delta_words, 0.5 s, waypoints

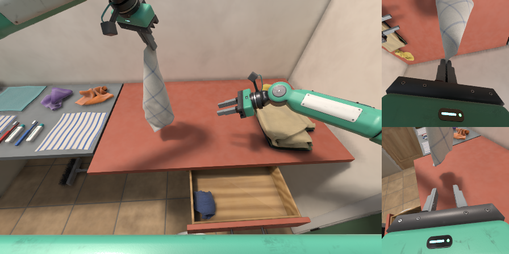R 122 414 467, -86 47 18, 20 0 98, 37. L -127 194 530, 24 88 41, -87 0 50, 2. Base. Head 0 48. Camera 1443, 0 75 67, 100 0 0

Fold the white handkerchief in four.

R right 0 L near 5 ccw 18 close 2 B500500500 E500500
